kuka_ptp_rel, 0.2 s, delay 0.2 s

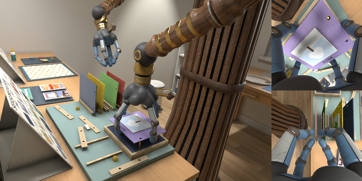R joints 94 67 -127 120 82 -51 69, 427 -265 226, 6 57 -82, 73 -59 -35, 25, tips 0 -23 178, 23 0 178, 0 22 179, -22 0 179. L joints 34 72 -133 100 59 -54 -7, 518 129 90, 0 -1 -100, 2 100 -1, 173, tips 0 96 179, 82 -1 179, 0 -96 179, -83 -1 179. Torso joints 619. Base. Camera 979 675 531, -58 -72 -38, -80 59 10

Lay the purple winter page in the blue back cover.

R: PTP_REL {A1 0.00, A2 0.00, A3 -0.01, A4 0.04, A5 -0.05, A6 0.00, A7 0.06}
R: GRIP(25.1)
L: PTP_REL {A1 -0.08, A2 -0.43, A3 -0.15, A4 -0.64, A5 -0.17, A6 0.27, A7 -0.21}
L: GRIP(158.0)
